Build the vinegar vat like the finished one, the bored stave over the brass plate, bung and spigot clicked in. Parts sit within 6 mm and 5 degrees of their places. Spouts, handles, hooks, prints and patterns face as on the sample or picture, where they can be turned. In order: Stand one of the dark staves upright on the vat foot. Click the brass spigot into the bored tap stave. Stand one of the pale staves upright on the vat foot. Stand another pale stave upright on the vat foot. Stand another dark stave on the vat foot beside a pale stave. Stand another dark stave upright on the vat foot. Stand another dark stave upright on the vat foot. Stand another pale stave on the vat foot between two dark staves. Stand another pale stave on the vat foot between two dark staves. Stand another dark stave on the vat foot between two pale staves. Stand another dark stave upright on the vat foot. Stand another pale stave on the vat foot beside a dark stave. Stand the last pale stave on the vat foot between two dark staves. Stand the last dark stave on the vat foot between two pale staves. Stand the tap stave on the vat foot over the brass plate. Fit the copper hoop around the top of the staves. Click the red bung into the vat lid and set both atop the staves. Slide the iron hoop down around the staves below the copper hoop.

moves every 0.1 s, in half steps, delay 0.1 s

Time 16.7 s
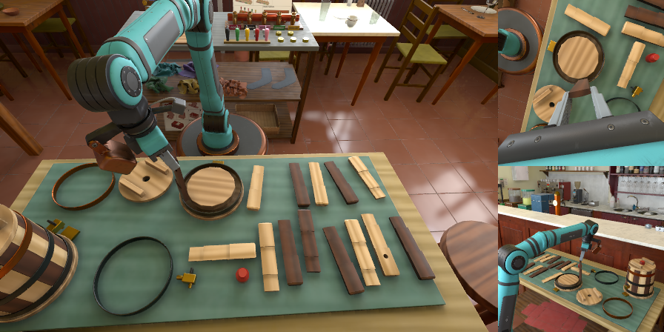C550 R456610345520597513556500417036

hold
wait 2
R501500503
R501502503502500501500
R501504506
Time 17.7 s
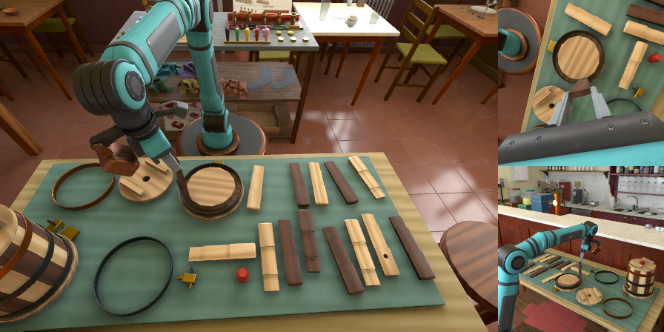C550 R456611345520597514556501417036

R499512502
R499514502
R499514502
R499514502
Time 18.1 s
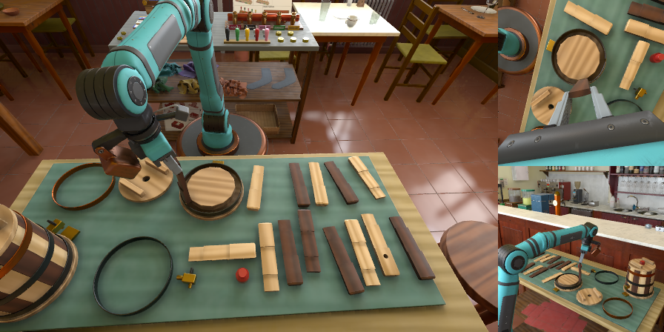C550 R456614345520597514556501417036

R501514503
R499514504
R499514504
R499510502
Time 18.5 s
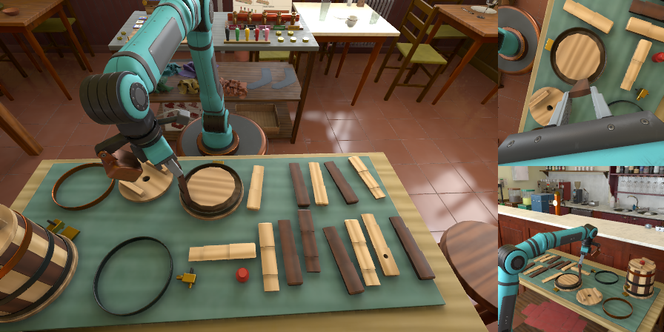C550 R456617345520597514556501417036

R499506502
hold
hold
R499500502500500500510
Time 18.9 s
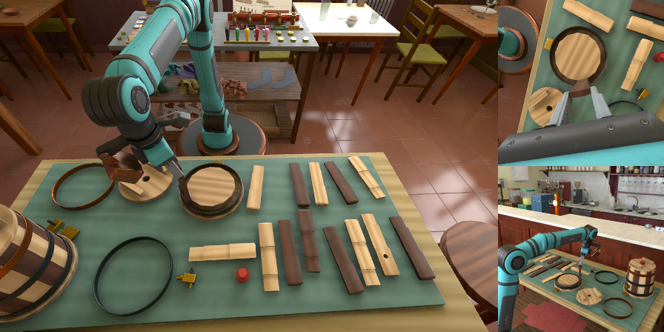C550 R456618345520597514556500417036

hold
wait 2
R499496502
R494490498
R486484493
